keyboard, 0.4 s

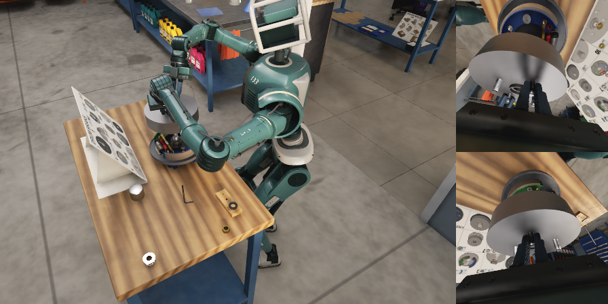R -212 698 1122, -13 85 -52, 96 -2 -27, 11. L -237 700 1022, -13 84 53, -97 2 -26, 11. Base. Camera 947, 0 67 75, 100 -1 0

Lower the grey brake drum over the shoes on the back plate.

R> d5 f20 s17 x11 L> d5 f20 s17 x11
